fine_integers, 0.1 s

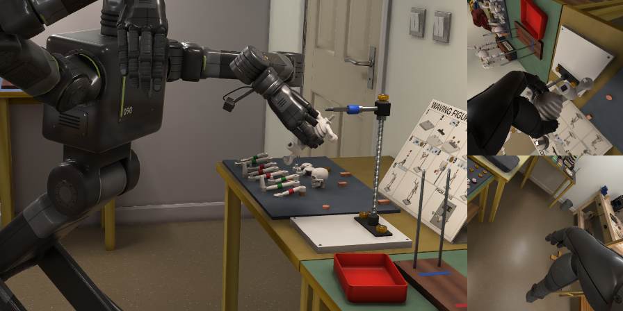R 407 -458 428, 0 0 -100, 50 -86 0, 96, tips 15 -12 123, 21 106 124, 4 106 125, -13 107 122, -28 104 102. L 465 177 217, 42 70 -58, -65 68 35, 51, tips 15 -14 124, 24 -79 125, 5 -82 125, -10 -43 56, -22 -41 51. Base. Camera 1025 -1501 617, -40 88 -25, 91 42 3
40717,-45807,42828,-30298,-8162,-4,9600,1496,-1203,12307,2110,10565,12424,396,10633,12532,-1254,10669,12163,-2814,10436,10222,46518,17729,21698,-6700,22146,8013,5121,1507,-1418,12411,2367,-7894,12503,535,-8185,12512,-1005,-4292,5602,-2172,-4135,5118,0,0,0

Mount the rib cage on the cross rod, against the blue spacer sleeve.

40732,-45839,42803,-30302,-8167,-21,9600,1492,-1200,12307,2113,10562,12425,393,10631,12533,-1256,10666,12164,-2815,10434,10224,46469,12654,24721,-6390,20196,7720,3640,1774,-4971,11445,2191,-6139,12146,605,-6104,11937,-1017,-4320,5581,-2102,-4050,5184,-10,-12,0
